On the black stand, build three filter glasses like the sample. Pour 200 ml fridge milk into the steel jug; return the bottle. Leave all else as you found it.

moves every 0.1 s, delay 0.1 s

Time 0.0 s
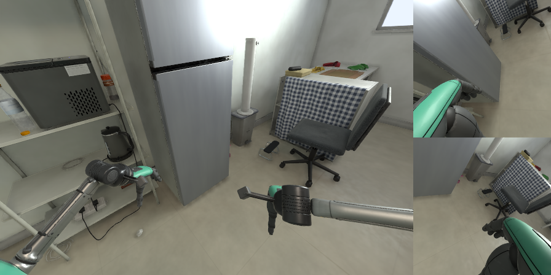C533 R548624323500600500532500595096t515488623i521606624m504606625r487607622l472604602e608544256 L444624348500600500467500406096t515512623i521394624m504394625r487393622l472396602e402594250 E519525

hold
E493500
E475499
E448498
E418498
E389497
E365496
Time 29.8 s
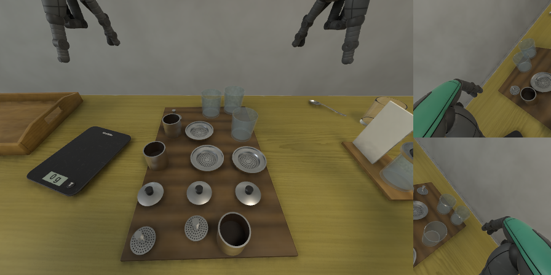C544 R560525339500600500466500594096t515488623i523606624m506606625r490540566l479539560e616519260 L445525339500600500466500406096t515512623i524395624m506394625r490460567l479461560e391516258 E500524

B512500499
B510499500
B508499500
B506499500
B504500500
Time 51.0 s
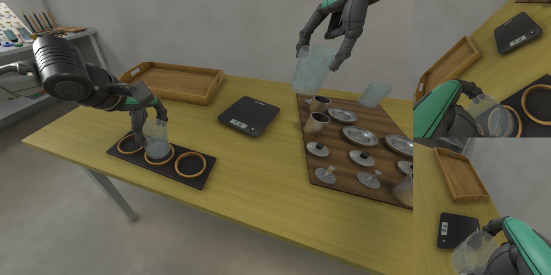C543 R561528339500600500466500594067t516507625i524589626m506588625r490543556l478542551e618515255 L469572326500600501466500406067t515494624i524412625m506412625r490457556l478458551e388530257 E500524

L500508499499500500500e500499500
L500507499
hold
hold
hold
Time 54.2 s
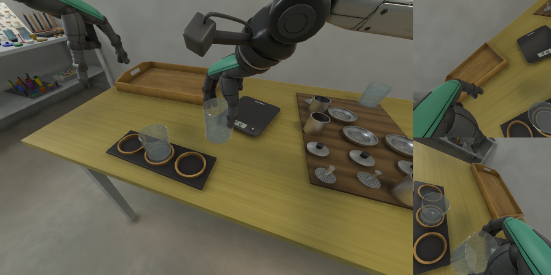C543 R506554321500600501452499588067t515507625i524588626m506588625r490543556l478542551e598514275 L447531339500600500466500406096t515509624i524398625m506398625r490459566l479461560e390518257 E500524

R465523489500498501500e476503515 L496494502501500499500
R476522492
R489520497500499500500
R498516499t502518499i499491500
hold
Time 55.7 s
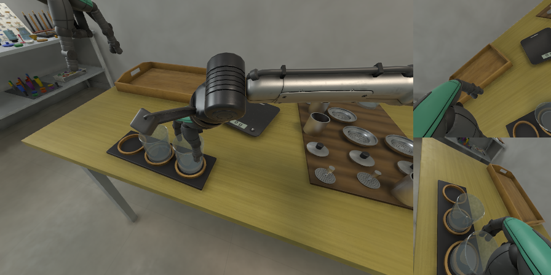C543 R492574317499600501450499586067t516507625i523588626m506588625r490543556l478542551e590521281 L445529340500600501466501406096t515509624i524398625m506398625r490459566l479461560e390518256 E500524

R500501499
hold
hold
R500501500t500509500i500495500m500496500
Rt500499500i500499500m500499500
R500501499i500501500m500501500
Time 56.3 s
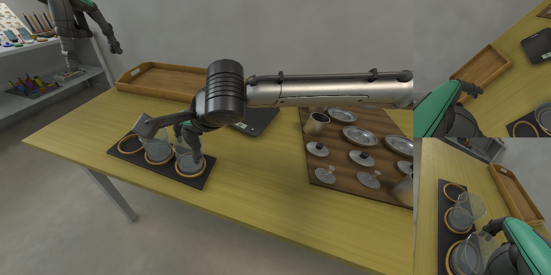C543 R492575317499600501450499586067t516507625i524589625m506588625r490543556l478542551e590521281 L445529340500600501466501406096t515509624i524398625m506398625r490459566l479461560e390518257 E500524

Rt500498500i500502500m500502500
Rt500498500i500502500m500502500
Rt500497500i500503500m500502500
Rt500491500i500508500m500508500r500499502l500500502
Rt500488499i500509500m500512500r500498506l500499503
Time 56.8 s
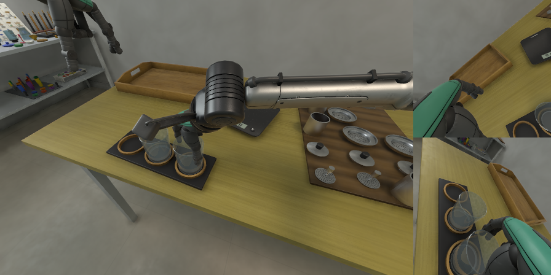C543 R492575317499600501450499586077t516502625i524594626m506593625r490543557l478542551e590521281 L445529340500600501466501406096t515509624i524398625m506398625r490459566l479461560e390518257 E500524

Ri500506500m500510500r500499505l501497504
Ri500504500r500499503l501498505
Rr500500502l500500503
Rr500500502l500500503
Rr500500502
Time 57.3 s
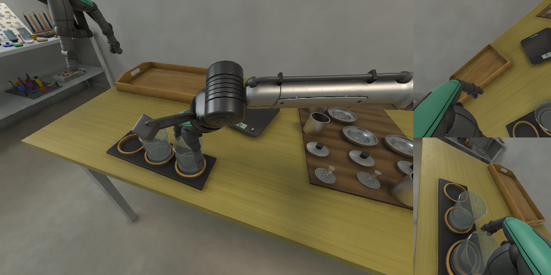C543 R492575317499600501450499586096t516492624i524602625m506603625r490541563l478539558e590521281 L445529340500600501466501406096t515509624i524398625m506398625r490459566l479461560e390518257 E500524

Rr500500502
R500496500r500500502l501500502
R500489500
R500481500e499489498
R500474500r500499501e500486497
R507471502e506488494
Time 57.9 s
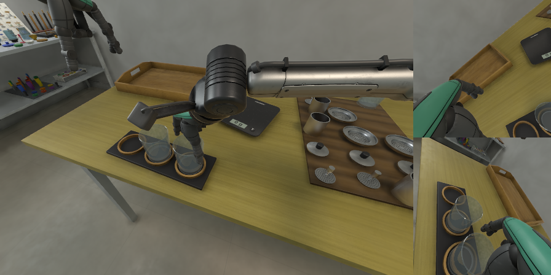C543 R492568317499600501450499587096t516492624i524602625m506603625r490541565l479539560e590517280 L445529339500600501466501406096t515509624i524398625m506398625r490459566l479461560e390517256 E500524

R521470506500501500500e516491489
R534471511500503500500e525493484
R542475513500503500500e528496481
R544476515500503500500
R545476515500503500500
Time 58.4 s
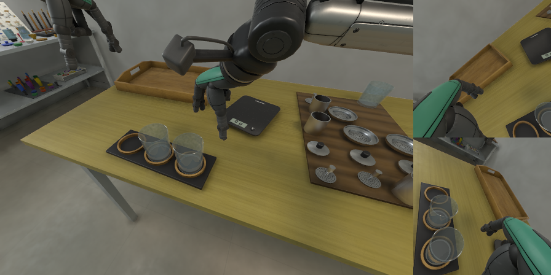C543 R510553323499600501453498589096t516492624i524602625m506603625r490540566l479539560e602514272 L445528339500600501466501406096t515509624i524398625m506398625r490459566l479461560e390517256 E500524

R545477515500503500500
R545477515499504500500
R545478515499504499500
R545477515500503499500e514499483
R545477515500503500500e513498484
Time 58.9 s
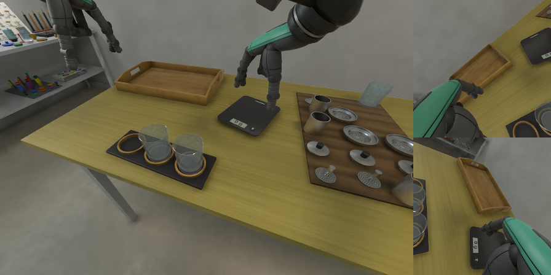C543 R534541331499600501459499591096t516492624i524602625m506603625r490540566l479539560e613515262 L445528339500600500466501406096t515509624i524398625m506398625r490459566l479461560e390517256 E500524

R545477515500503500500e510499487
R544478515500503499500e507498490
R542480514500503499500
R536481512500503500500
R527487508
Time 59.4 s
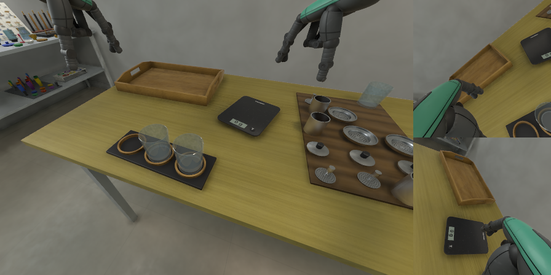C543 R556530339499600500464499593096t516492624i524602625m506603625r490540566l479539560e617515257 L445529339500600501466501406096t515509624i524398625m506398625r490459566l479461560e390517256 E500524

R516492505
R506496502500501499500
hold
hold
hold
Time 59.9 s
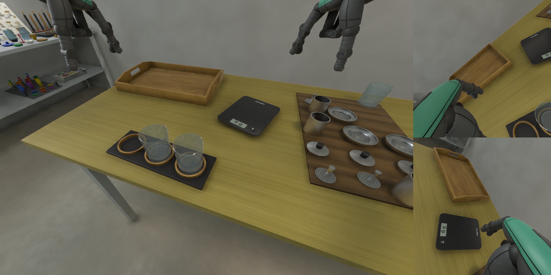C543 R560528340500600500465500594096t516492624i524602625m506603625r490540566l479539560e617515257 L445529339500600501466501406096t515509624i524398625m506398625r490459566l479461560e390517256 E500524

hold
hold
R500500500
hold
R500500500
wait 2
B502498498
B507491491
B515480483
B522470475
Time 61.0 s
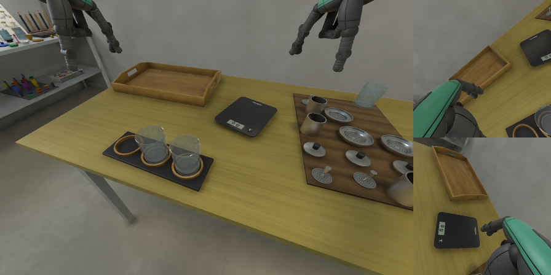C543 R560528340501600501465500594096t516492624i524602625m506603625r490540566l479539560e618515258 L445529340501600501466501406096t515509624i524398625m506398625r490459566l479461560e391518257 E500524

B527464469
B529461465
B529461465
B526464469
B521471474
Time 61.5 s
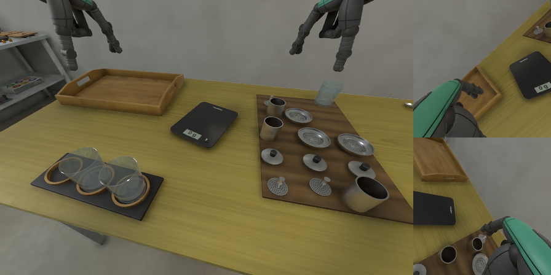C543 R560528340500600500465500594096t516492624i524602625m506603625r490540566l479539560e616515256 L445529339500600500466500406096t515509624i524398625m506398625r490459566l479461560e390517256 E500524

B515480481
B508490490
B505495495
B508493493
B515486485
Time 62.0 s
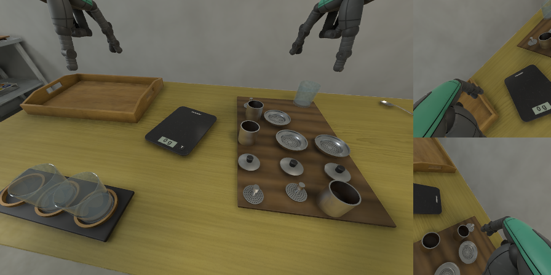C543 R560528340500600501465499594096t516492624i524602625m506603625r490540566l479539560e618515258 L445528340501600501466501406096t515509624i524398625m506398625r490459566l479461560e391518257 E500524

R504503503 L504501503499500501500 B522479478
B528473473
B531470471
B531470470
B530472470
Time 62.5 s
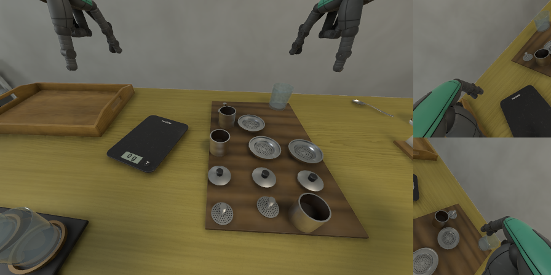C543 R560528340500600500465500594096t516492624i524602625m506603625r490540566l479539560e614515256 L445529339500600500466500406096t515509624i524398625m506398625r490459566l479461560e388517253 E500524

L500499498 B527474473
B522479478
B516485484
B509492491
hold
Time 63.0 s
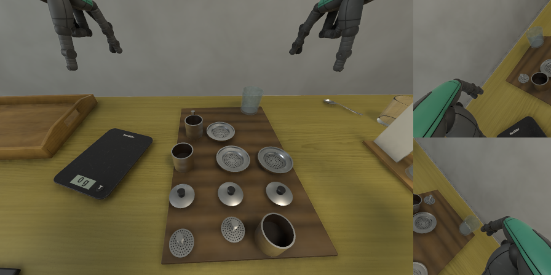C544 R560529340500600500465500594096t516492624i524602625m506603625r490540566l479539560e615515256 L445529339499600500466500406096t515509624i524398625m506398625r490459566l479461560e389517255 E500524

hold
hold
hold
hold
hold
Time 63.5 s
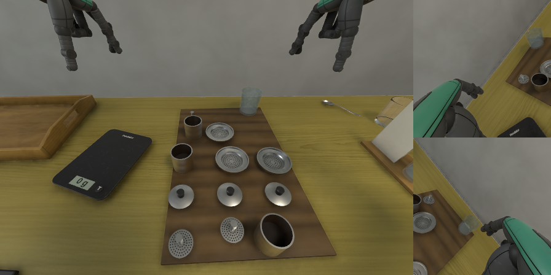C543 R560528340500600500465500594096t516492624i524602625m506603625r490540566l479539560e617515257 L445529339500600500466500406096t515509624i524398625m506398625r490459566l479461560e390517257 E500524

hold
hold
L507504501t500504499i500497499m500496500
L517509502500501500500
L528516504500502500500i500497499
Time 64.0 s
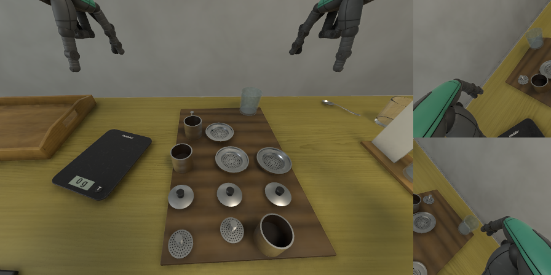C543 R560528340500600500465500594096t516492624i524602625m506603625r490540566l479539560e617515257 L449531340500600500466500406096t515511623i524396625m506395625r490459566l479461560e391518258 E500524

L537520505500503500500
L542524505500503500500
L544525505500503500500e517501519
L545526506500503500500e518500518
L545525506501503500500
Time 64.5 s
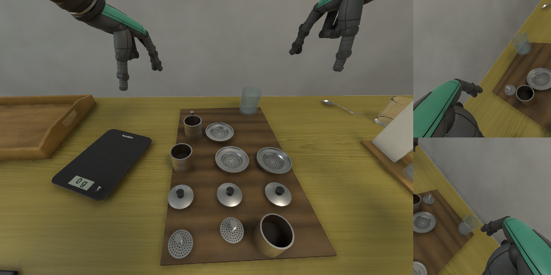C543 R560528340500600500465500594096t516492624i524602625m506603625r490540566l479539560e617515257 L470543343500600499461499408096t515513623i524394624m506394625r490459566l479461560e399519267 E500524

L545525506501503500500
L545526506500503500500
L545526506500503499500
L544525506500503499500e527505518
L544525505501503500500e529504517
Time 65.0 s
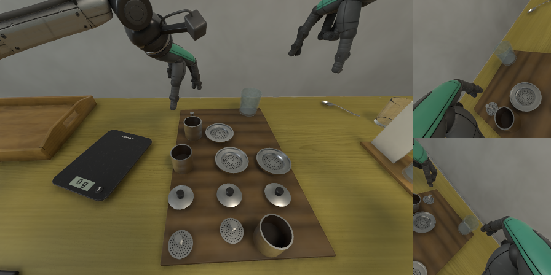C543 R560529341500600500465500594096t516492624i524602625m506603625r490540566l479539560e617515257 L492556346500600499456499410096t515513623i524394624m506394625r490459566l479461560e410522276 E500524

L544525505501503500500e531506516
L540526505500503499500
L532527504500503499500
L519530503
L509530502
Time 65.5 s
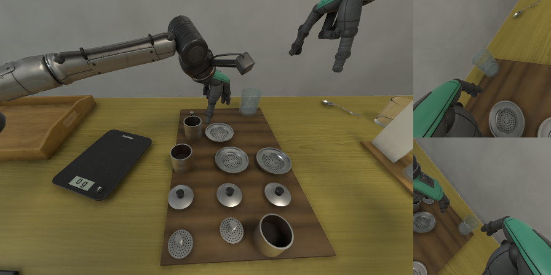C543 R560529340500600500465500594096t516492624i524602625m506603625r490540566l479539560e617515257 L513572348500600499451499413096t515513623i524394624m506394625r490459566l479461560e426527285 E500524

L503526500501500500500
L500520500
L500512500
Le499499500
hold
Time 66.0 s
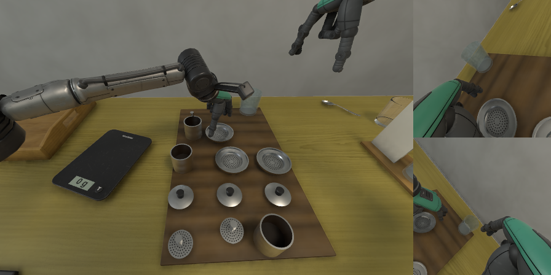C543 R560528340500600500465500594096t516492624i524602625m506603625r490540566l479539560e617515257 L514581349500600500451500413096t515513623i524394624m506394625r490459566l479461560e427531285 E500524

hold
L499504499
L499509498
L500514499
L500516500
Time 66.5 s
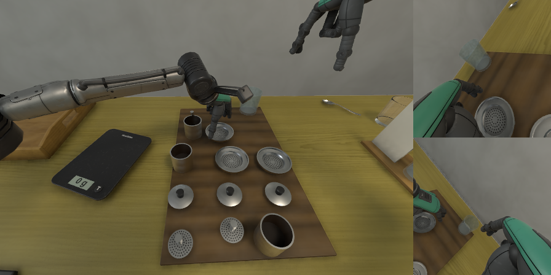C543 R560528340500600500465500594096t516492624i524602625m506603625r490540566l479539560e617515257 L514584348500600500451500413096t515513623i524394624m506394625r490459566l479461560e427532285 E500524

L500515499
L500511499
L500506500
hold
hold
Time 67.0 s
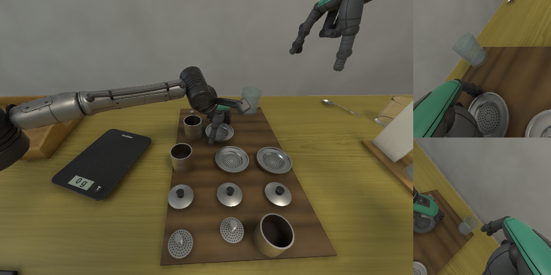C543 R560528340500600500465500594096t516492624i524602625m506603625r490540566l479539560e617515257 L514589348500600500451500413096t515513623i524394624m506394625r490459566l479461560e427534285 E500524

hold
Lt500495501i500505501m500506500
Lt500489501i500511501m500511500
Lt500491501i500512501m500512500
Lt500493500i500505500m500505500
Lt500496501i500501500m501500500
Lt500490502i499503501m500502500r500500499l500500499
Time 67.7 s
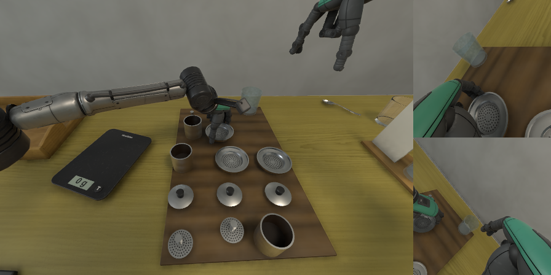C543 R560528340500600500465500594096t516492624i524602625m506603625r490540566l479539560e617515257 L514589348500600500451500413087t515505624i524403625m506403625r490459566l479461560e427534285 E500524

Lt500485502i499507501m500506500r500500497l501500497
Lt500482502i499509502m500508500
Lm500509500r500500497l501499497
Lr500500497l501499497
Lt501484501i499509501r500500497
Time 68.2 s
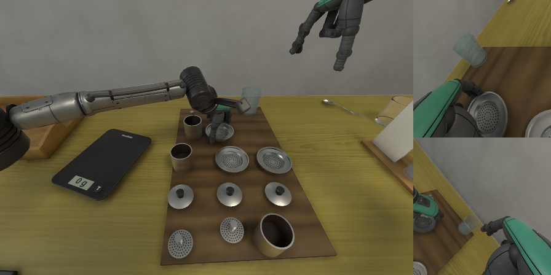C543 R560528340500600500465500594096t516492624i524602625m506603625r490540566l479539560e617515257 L514589348500600500451500413086t515503624i524402626m506403625r490459563l479461556e427534285 E500524

Lr500500497l500500498
Lr500500497l500500498
L500497499
L500491499r500499497l500499498
L500483500
